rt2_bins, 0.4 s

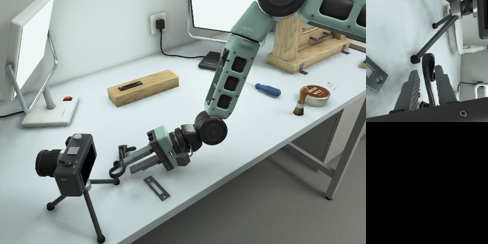R 637 437 45, 36 86 -36, 15 33 93, 24. Camera 113 663 598, 64 -48 -60, -60 -80 -1

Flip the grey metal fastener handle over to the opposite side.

0 135 144 124 130 131 127 199
